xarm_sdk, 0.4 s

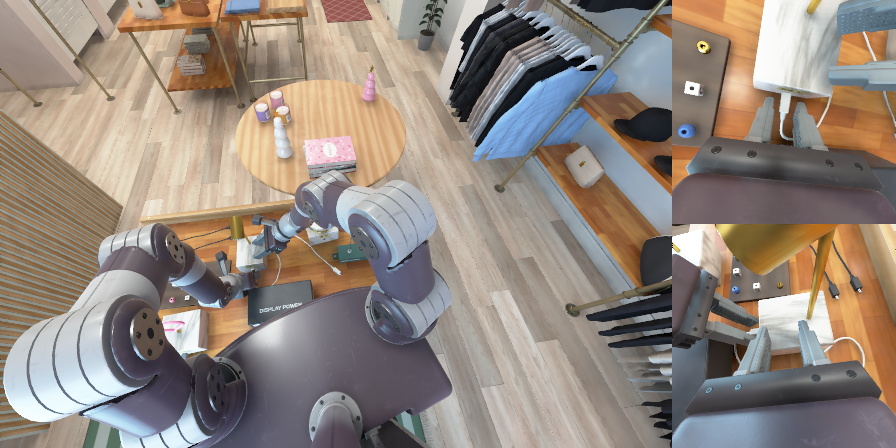R 442 67 891, 16 71 -68, 98 -22 1, 40. L 384 118 840, 44 -27 -86, -24 -95 17, 30. Base. Camera 6 -26 1668, 47 -21 -86, -40 -92 0
right.set_servo_cartesian([442.5, 67.1, 890.8, 179.4, -47.0, 78.0])
right.set_gripper_position(363)
left.set_servo_cartesian([383.5, 118.3, 840.0, 168.7, -28.7, -8.8])
left.set_gripper_position(270)
base.move(0.0, 0.0, 0.0)

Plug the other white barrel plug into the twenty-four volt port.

right.set_servo_cartesian([417.4, 34.9, 899.6, 177.9, -39.8, 93.0])
left.set_servo_cartesian([382.1, 122.6, 862.3, 168.8, -28.8, -8.8])
base.move(0.1, 0.0, 0.0)
